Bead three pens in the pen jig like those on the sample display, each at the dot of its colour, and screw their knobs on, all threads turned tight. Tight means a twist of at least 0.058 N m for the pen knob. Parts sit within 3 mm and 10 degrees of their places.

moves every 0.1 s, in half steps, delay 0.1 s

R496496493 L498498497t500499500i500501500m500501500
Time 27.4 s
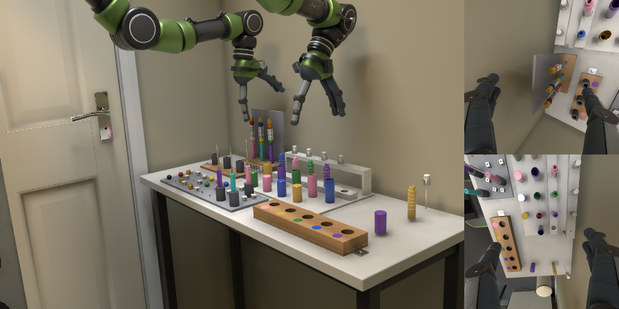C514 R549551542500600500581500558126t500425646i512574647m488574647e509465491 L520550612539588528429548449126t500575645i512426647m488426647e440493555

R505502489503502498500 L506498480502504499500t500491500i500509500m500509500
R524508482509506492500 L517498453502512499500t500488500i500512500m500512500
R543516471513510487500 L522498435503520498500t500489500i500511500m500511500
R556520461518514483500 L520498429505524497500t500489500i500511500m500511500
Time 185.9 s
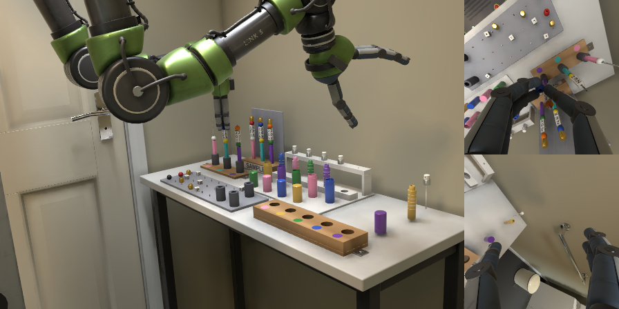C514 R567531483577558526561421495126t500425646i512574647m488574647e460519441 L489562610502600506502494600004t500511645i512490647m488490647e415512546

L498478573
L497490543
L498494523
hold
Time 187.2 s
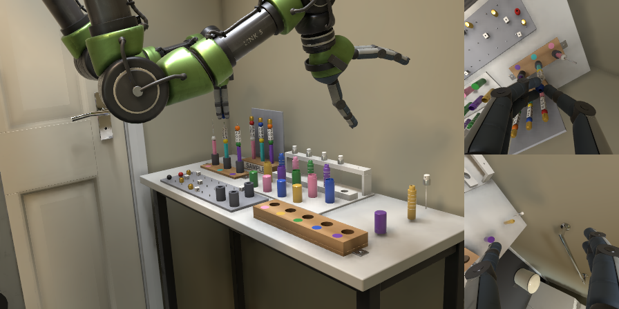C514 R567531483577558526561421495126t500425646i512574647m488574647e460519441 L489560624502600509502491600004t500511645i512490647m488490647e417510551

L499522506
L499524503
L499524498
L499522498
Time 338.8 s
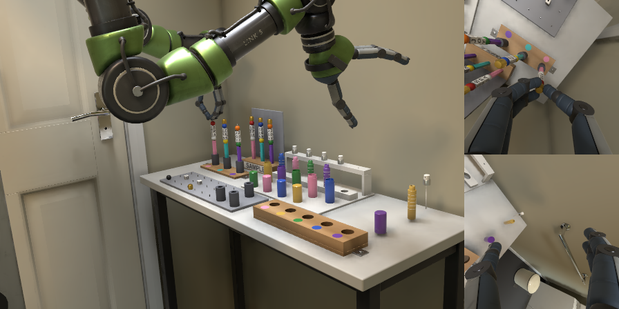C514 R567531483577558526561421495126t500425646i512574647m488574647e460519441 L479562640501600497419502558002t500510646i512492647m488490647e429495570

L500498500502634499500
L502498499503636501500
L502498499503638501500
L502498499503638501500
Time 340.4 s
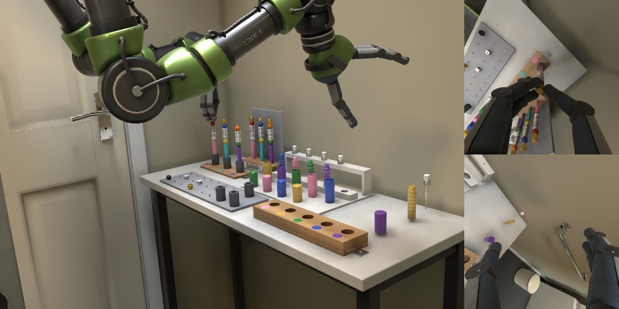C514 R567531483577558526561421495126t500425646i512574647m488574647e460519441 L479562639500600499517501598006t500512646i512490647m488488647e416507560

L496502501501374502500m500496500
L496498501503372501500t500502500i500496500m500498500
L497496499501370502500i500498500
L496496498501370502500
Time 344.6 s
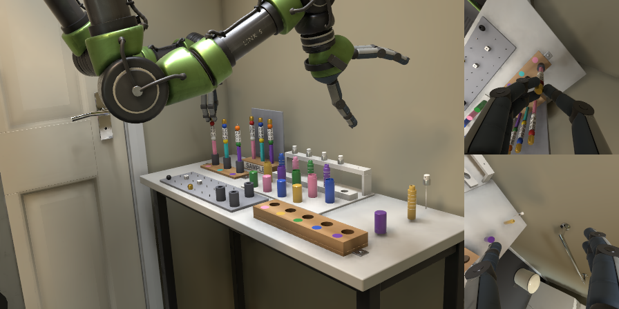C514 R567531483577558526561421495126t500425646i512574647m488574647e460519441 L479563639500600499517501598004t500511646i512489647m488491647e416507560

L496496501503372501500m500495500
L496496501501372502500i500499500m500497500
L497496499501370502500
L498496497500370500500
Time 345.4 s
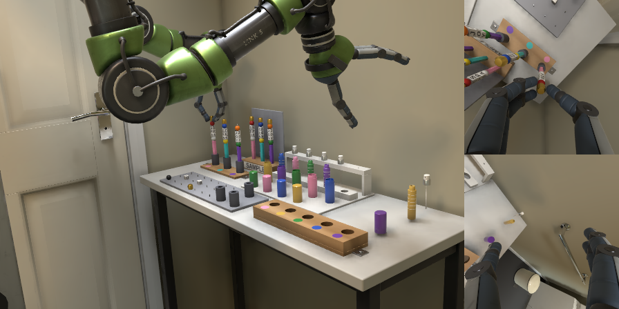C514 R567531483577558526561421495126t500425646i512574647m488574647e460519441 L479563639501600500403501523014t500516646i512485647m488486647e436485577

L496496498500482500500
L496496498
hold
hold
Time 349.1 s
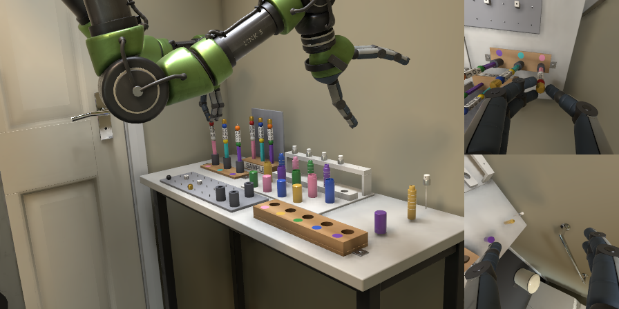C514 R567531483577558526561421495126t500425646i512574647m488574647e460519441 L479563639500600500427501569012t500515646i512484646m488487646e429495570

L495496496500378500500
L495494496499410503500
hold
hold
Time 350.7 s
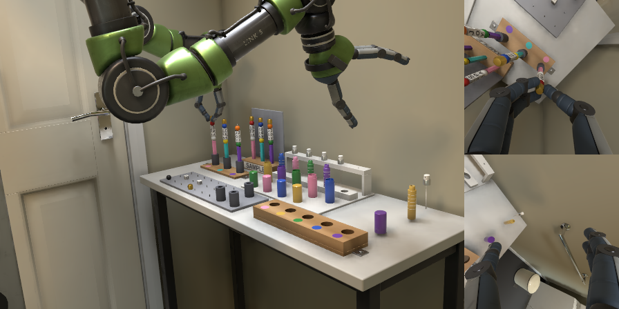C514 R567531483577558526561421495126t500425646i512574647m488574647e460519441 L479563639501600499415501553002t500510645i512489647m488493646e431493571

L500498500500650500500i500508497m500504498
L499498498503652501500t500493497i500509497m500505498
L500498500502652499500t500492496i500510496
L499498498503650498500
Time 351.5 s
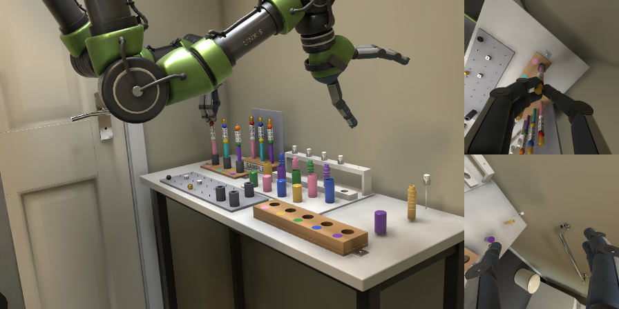C514 R567531483577558526561421495126t500425646i512574647m488574647e460519441 L479563639500600500547500589000t500508645i512489647m488494645e413508560

Lt500495498i500508497m500501499
hold
hold
L496498498500482500500t500497499i500505499m500501500
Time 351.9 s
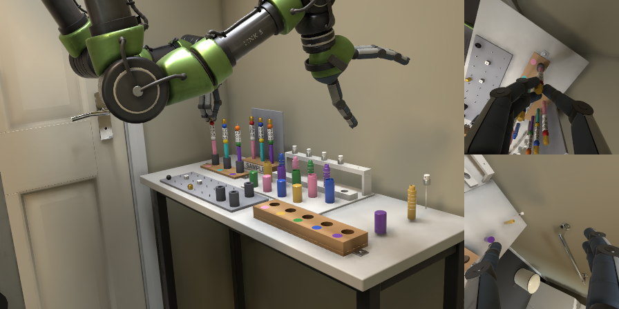C514 R567531483577558526561421495126t500425646i512574647m488574647e460519441 L479563640500600500549500587000t500509645i512489647m488494645e413508560

L496498498500458500500t500499500i500501500
L496500498500424500500t500501500i500499500m500499500
L496500498500398500500t500503500i500498500m500497500
L497498499500382500500t500504500i500496500m500496500
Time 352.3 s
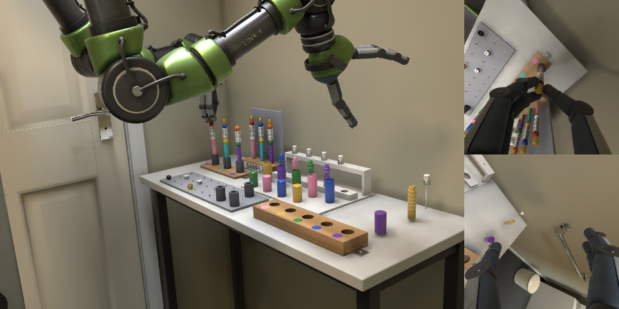C514 R567531483577558526561421495126t500425646i512574647m488574647e460519441 L479563639500600500517500599003t500510646i512487648m488493646e415507560

L497498499500374500500t500504500i500496500m500495500
L497496499500372500500i500496499
L496496498501370502500t500502499i500499499m500497500
L496496498501370502500t500501500i500501500m500498501
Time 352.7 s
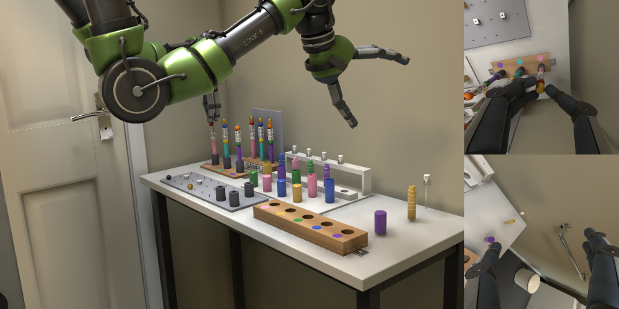C514 R567531483577558526561421495126t500425646i512574647m488574647e460519441 L478563639501600499449501586011t500514646i512483647m488488646e424501565

L496496498501370502500t500501500i500502500m500498501
L496496498501372502500m500498501
L495496496501378502500
L495496496501412502500
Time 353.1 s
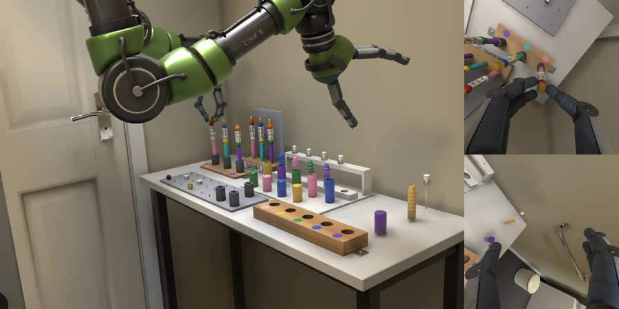C514 R567531483577558526561421495126t500425646i512574647m488574647e460519441 L478563639501600500405500530012t500515646i512485647m488486647e434488575

L495496496500450500500
hold
hold
hold
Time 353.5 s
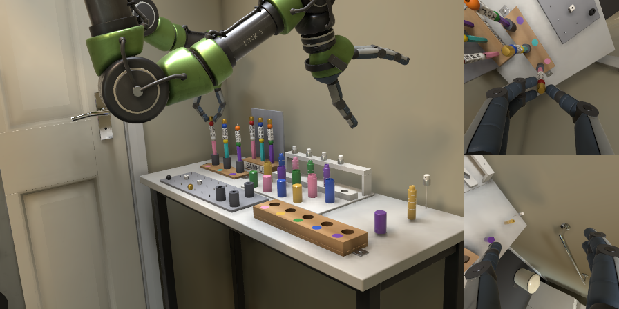C514 R567531483577558526561421495126t500425646i512574647m488574647e460519441 L478563639500600500400500509012t500515646i512485647m488486647e436484578

hold
L498498497500502500500t500495500i500506499m500505500
L498498497500504500500
L495498496500506500500t500495500i500506500m500505500
L496498498500512500500t500500499i500501500m500505500
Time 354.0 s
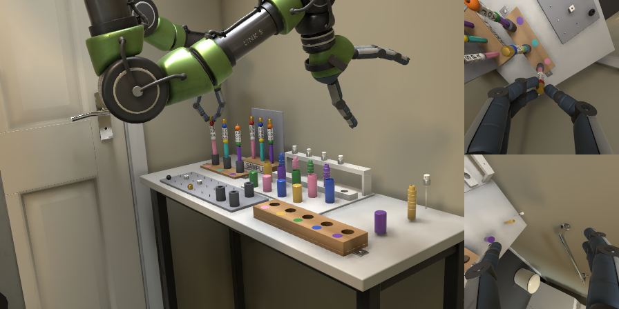C514 R567531483577558526561421495126t500425646i512574647m488574647e460519441 L478563639500600500401500510006t500512646i512488647m488490647e436484578

L497498499500532500500t500501500m500505500
L500498500500560500500t500497499i500503499m500501499
L501498502500596500500t500493498i500505498m500502498
L501498502500624500500t500491497i500506498m500502498
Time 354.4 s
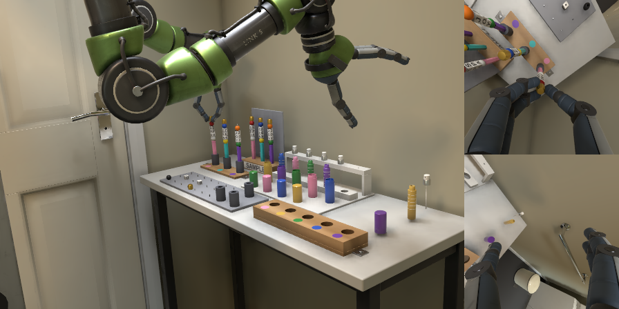C514 R567531483577558526561421495126t500425646i512574647m488574647e460519441 L478563639500600500405501530004t500512646i512489647m488492647e433490574

L501498502502642499500i500506498
L500498500502648499500i500507497m500504498
L500498500503650501500t500493497i500508497m500505498
L500498500503652501500t500492497i500509497
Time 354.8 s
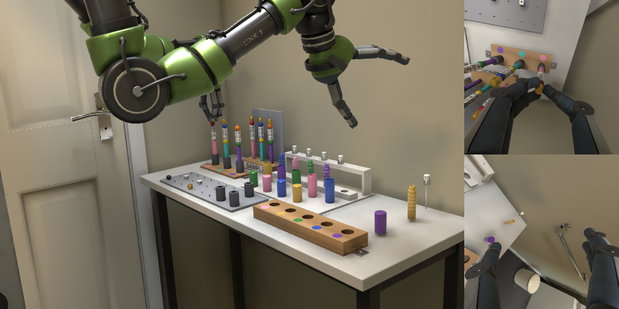C514 R567531483577558526561421495126t500425646i512574647m488574647e460519441 L479563639501600499453502588002t500510645i512490647m488492646e422502564

L500498500502650499500
L501496502503642498500
L501496502503604498500
L501496502503560498500
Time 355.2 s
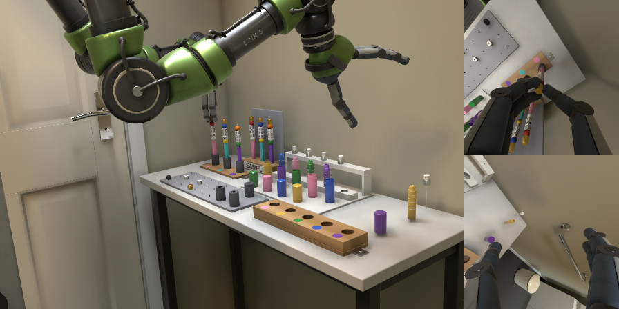C514 R567531483577558526561421495126t500425646i512574647m488574647e460519441 L479563639499600499533501594000t500509645i512490647m488494646e414508560

hold
hold
hold
hold
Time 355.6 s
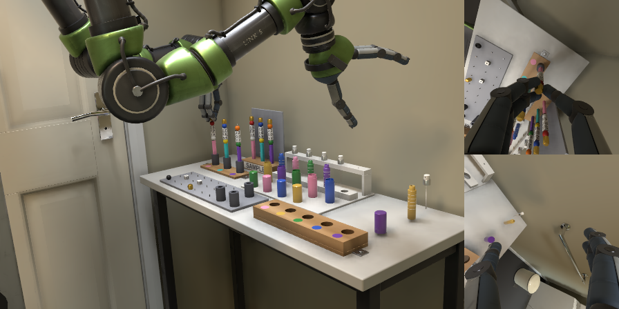C514 R567531483577558526561421495126t500425646i512574647m488574647e460519441 L480563640500600500549500587000t500509645i512490647m488494646e413508560

L496498498499480498500t500496498i500505498m500502499
L494498499499458498500t500499500i500501500m500501500
L496498498500424500500t500501500i500499500m500499500
L496498498500398500500t500503500i500497500m500497500
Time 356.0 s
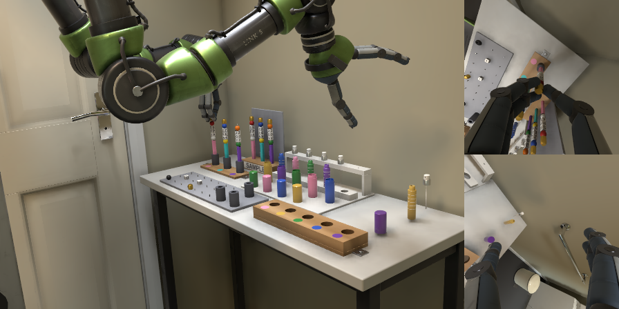C514 R567531483577558526561421495126t500425646i512574647m488574647e460519441 L479563640500600500541500591001t500510645i512489647m488493646e413508560

L496498498500380500500t500504500i500496500m500496500
L494498499501374502500i500496500m500496500
L497498499501372502500i500496500m500496500
L497496499501372502500t500502499i500499499
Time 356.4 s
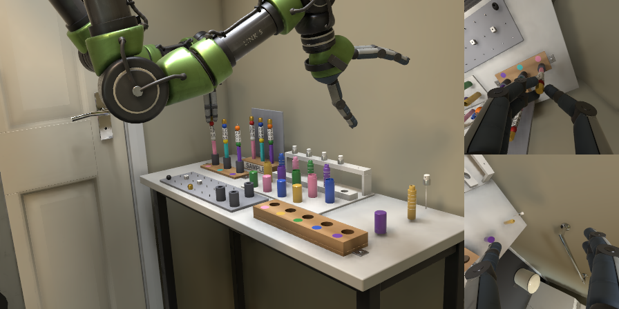C514 R567531483577558526561421495126t500425646i512574647m488574647e460519441 L479563639500600499482501598009t500513646i512486647m488490646e419505562

L496496498501370502500t500501500
L496496498501370502500t500501500i500501500m500498501
L498498497501370502500i500501500
L495496496501378502500
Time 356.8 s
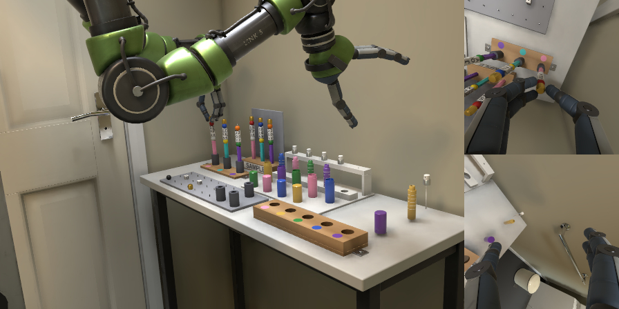C514 R567531483577558526561421495126t500425646i512574647m488574647e460519441 L479563639501600499416501554012t500515645i512485647m488487646e432492572

L495496496501412502500
hold
L496496498500482500500
hold
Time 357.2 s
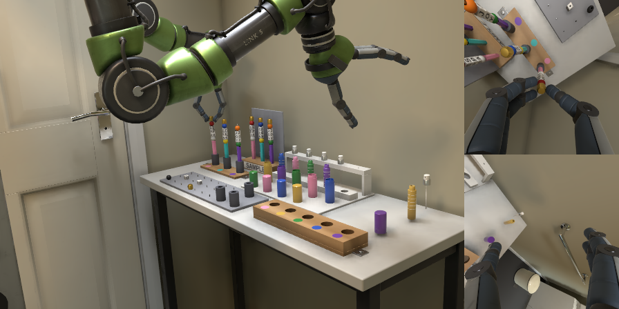C514 R567531483577558526561421495126t500425646i512574647m488574647e460519441 L478563639500600500401500510013t500515645i512485647m488486647e436483579

hold
hold
L496498498500502500500t500495500i500506500m500505500
L496498498500504500500
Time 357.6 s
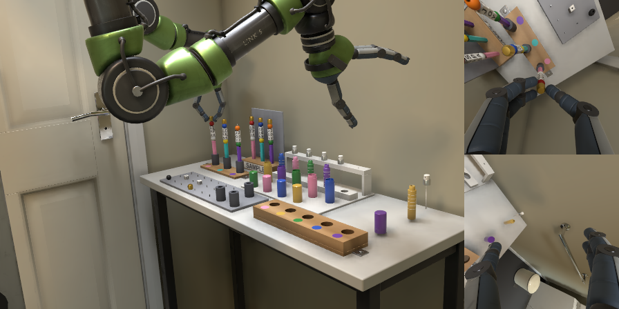C514 R567531483577558526561421495126t500425646i512574647m488574647e460519441 L478563639500600500400500509012t500515645i512485647m488486647e436483579

L495498496500506500500t500495500i500506500m500505500
L498498497500510500500t500501500i500501499m500505500
L499498498500532500500t500501500m500505500
L500498500500560500500t500497499i500504499m500502499
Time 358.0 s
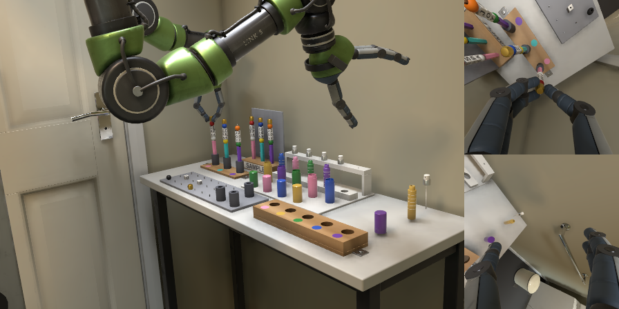C514 R567531483577558526561421495126t500425646i512574647m488574647e460519441 L478563639500600500401500513005t500513646i512489647m488492647e436485578

L501498502499596498500t500492497i500506498m500502498
L501498502501624497500
L500498500502642499500i500506498m500503499
L499498498503650501500i500507497m500504498
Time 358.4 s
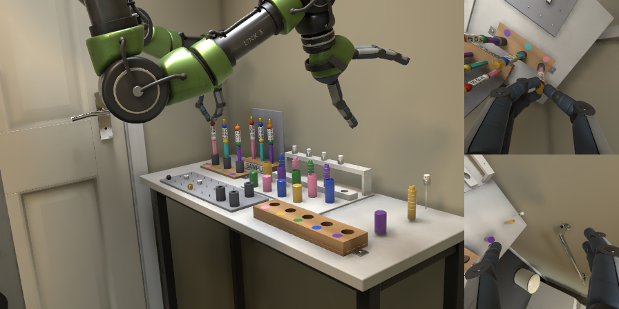C514 R567531483577558526561421495126t500425646i512574647m488574647e460519441 L479563639501600499421502562002t500510645i512490647m488493646e428497569

L499498498503652501500t500494498i500508497
L500498500503650501500t500493497i500509497m500505498
L500498500502648499500t500492497
L500496500503642498500m500503499
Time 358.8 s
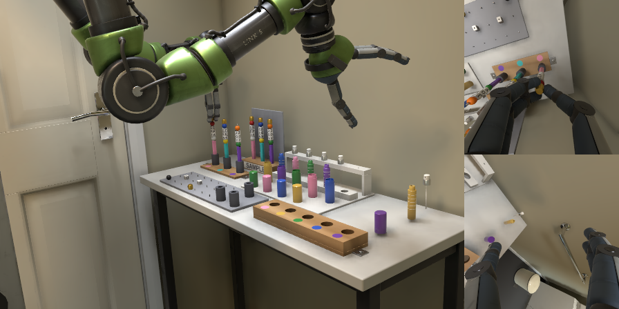C514 R567531483577558526561421495126t500425646i512574647m488574647e460519441 L479563639500600499494501600001t500510645i512490647m488495645e417506561

L501496502503606498500i500509496
hold
Lt500494498i500508497m500501500
Lt500495498i500507497
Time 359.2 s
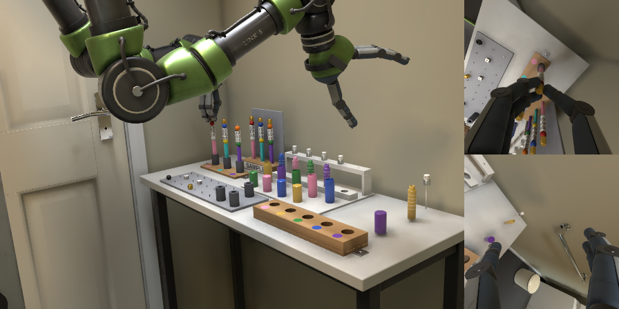C514 R567531483577558526561421495126t500425646i512574647m488574647e460519441 L480563640500600500548500588000t500510645i512490647m488495645e413508560

hold
Lm500501499
L496498498500492500500t500497499i500504499m500501500
L496498498500474500500t500499500i500501500m500501500
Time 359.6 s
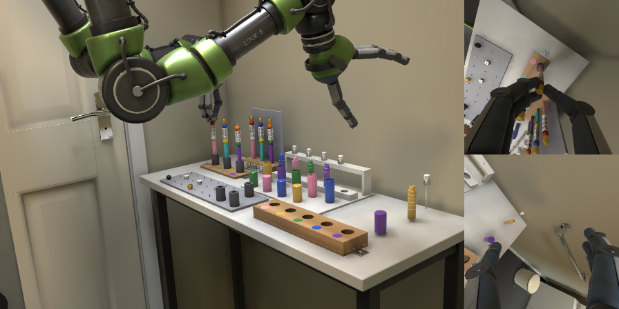C514 R567531483577558526561421495126t500425646i512574647m488574647e460519441 L480563640500600500548500588001t500510645i512490647m488494646e413508560

L496498498500446500500t500501500i500499500m500499500
L496500498500414500500t500503500i500498500m500497500
L497498499500390500500t500504500i500497500m500495500
L497498499500378500500i500496500
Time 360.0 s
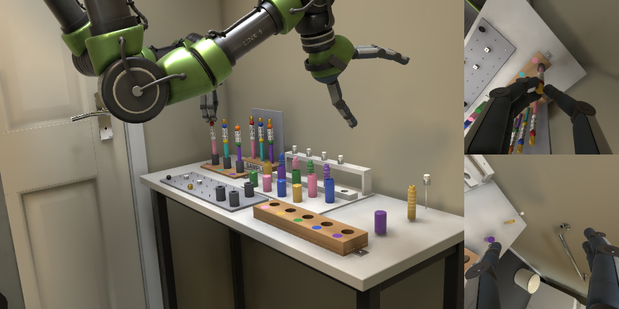C514 R567531483577558526561421495126t500425646i512574647m488574647e460519441 L479563639500600499511501599006t500513646i512488647m488492646e416507560

L496498501500372500500m500496500
L497498499500372500500i500498499m500496500
L496496501501370502500i500500499
L496496498501370502500
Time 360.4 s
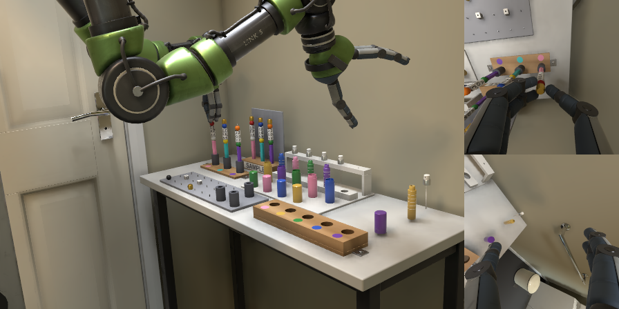C514 R567531483577558526561421495126t500425646i512574647m488574647e460519441 L479564639501600499443501582012t500515646i512485647m488487646e425500566

L496496498501370502500m500498501
L497496495501372502500
L495496496501390502500
L495496496499428503500
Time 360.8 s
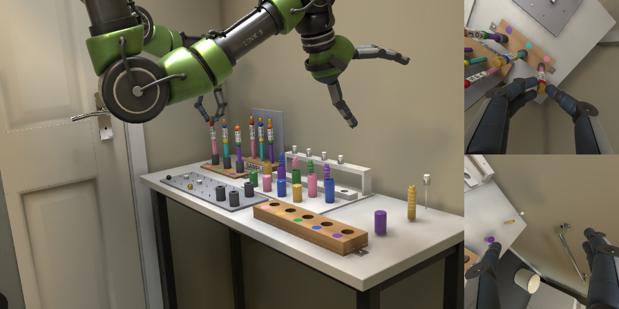C514 R567531483577558526561421495126t500425646i512574647m488574647e460519441 L479563639501600500403501524012t500515646i512485646m488486647e435487576

hold
L496496498
hold
hold
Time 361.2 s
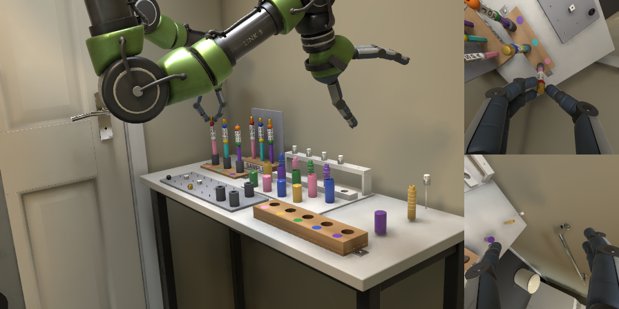C514 R567531483577558526561421495126t500425646i512574647m488574647e460519441 L478563639500600500400500509012t500515646i512485646m488486647e437482579

hold
hold
L497498495t500494500i500504500m500505500
L497498495502504499500
Li500504500m500506500
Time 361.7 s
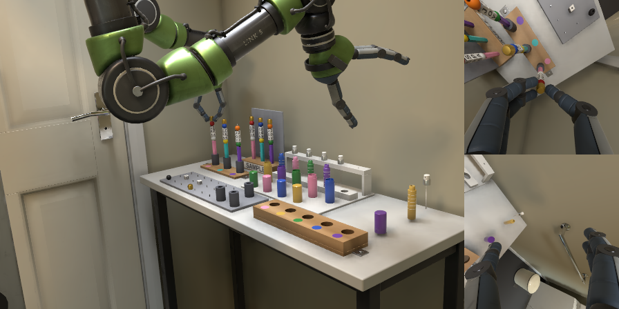C514 R567531483577558526561421495126t500425646i512574647m488574647e460519441 L478563639500600500400500510007t500512646i512487647m488488647e437483579

L495498496502510499500t500500499i500499500m500506500
L497496499500532500500m500506500
L498498501500560500500t500496499i500503499m500502499
L501498502500596500500t500492498i500506498m500503498
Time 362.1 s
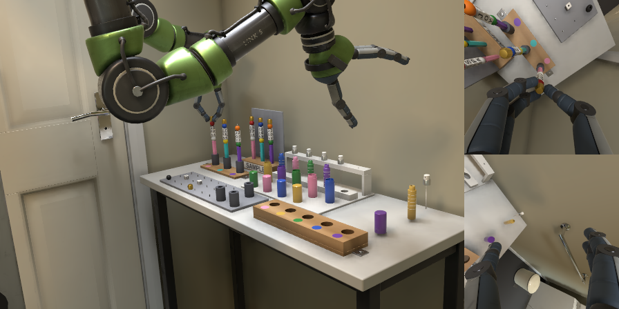C514 R567531483577558526561421495126t500425646i512574647m488574647e460519441 L478563639500600500403500524005t500512645i512486647m488494647e435487576

L501498502500624500500t500493498m500501498
L500498500502642499500t500494498m500503498
L499498498502650499500i500507498
L499498498502652499500t500494497m500504498
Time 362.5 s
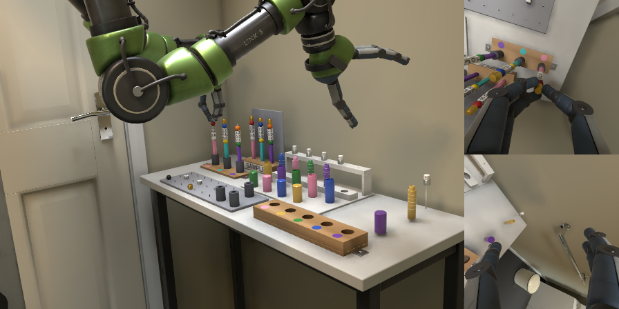C514 R567531483577558526561421495126t500425646i512574647m488574647e460519441 L479563639501600499436501577001t500508645i512487647m488493646e428496569

L500498500503652501500t500493497i500508497m500505498
L500498500503650501500
L501496502503642498500i500508497
L501496502503604498500t500493497m500503499
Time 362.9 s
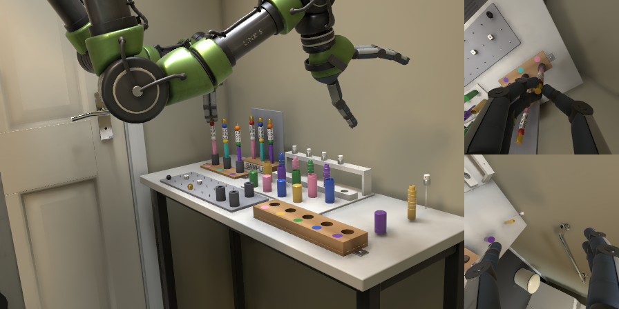C514 R567531483577558526561421495126t500425646i512574647m488574647e460519441 L479564639499600499525501597000t500508645i512488647m488495645e415507560

hold
L500498500502522499500t500494497m500502499
Lt500496498i500506497m500501499
hold
